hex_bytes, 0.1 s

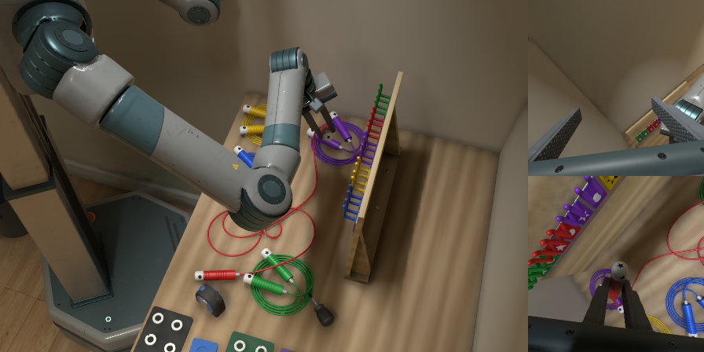R 144 1223 962, 37 93 5, -88 37 -31, 22. L 49 785 1098, 83 29 -48, -56 41 -72, 128. Camera 1426, 0 83 56, 100 1 0

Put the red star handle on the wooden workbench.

80A86586F7E47838C8E8A800800800800800800000
